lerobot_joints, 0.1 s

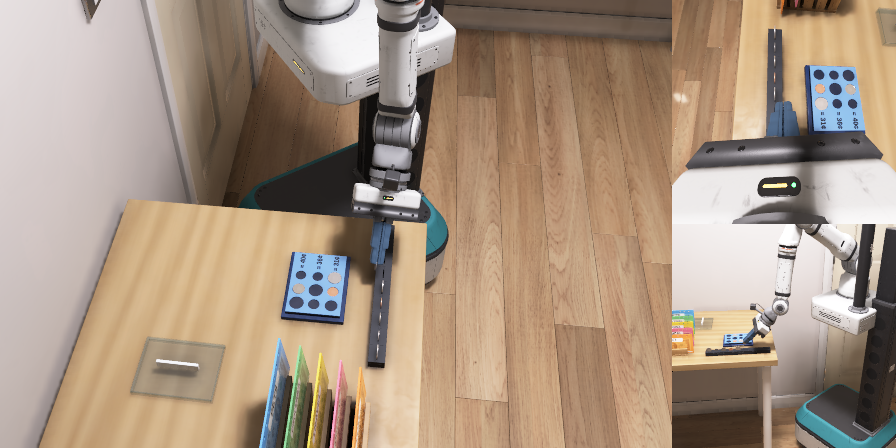R joints -79 51 122 -145 36 -18, 243 521 59, 45 50 -74, 83 -54 14, 0. Torso joints 541. Base. Camera 699 1153 1123, -32 -54 -78, -86 51 0
{"j1.pos": -78.7, "j2.pos": 50.6, "j3.pos": 122.1, "j4.pos": -144.6, "j5.pos": 36.4, "j6.pos": -17.9, "grip.pos": 0, "t1.pos": 541.1, "forward.pos": 0.0, "left.pos": 0.0, "turn_left.pos": 0.0}

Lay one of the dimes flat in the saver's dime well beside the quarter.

{"j1.pos": -77.8, "j2.pos": 49.7, "j3.pos": 119.5, "j4.pos": -131.3, "j5.pos": 30.3, "j6.pos": -38.7, "grip.pos": 0, "t1.pos": 541.1, "forward.pos": 0.0, "left.pos": 0.0, "turn_left.pos": 0.0}
